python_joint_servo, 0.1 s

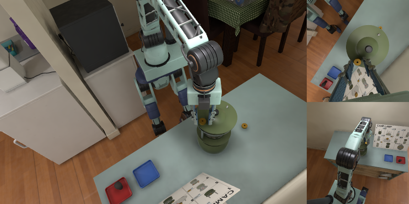R joints 9 25 12 86 -6 69 -147, 552 -4 1107, 1 -1 -100, 47 88 -1, 36. Torso joints 393. Base. Camera 878 -192 1706, -63 7 -77, 34 92 -20
arm.servo_j([0.157, 0.438, 0.213, 1.506, -0.110, 1.202, -2.574])
arm.gripper.move(0.036)
torso.move(0.393)
base.move(0.000, 0.000, 0.000)

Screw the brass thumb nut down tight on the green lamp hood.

arm.servo_j([0.158, 0.437, 0.213, 1.508, -0.110, 1.201, -2.576])
arm.gripper.move(0.021)
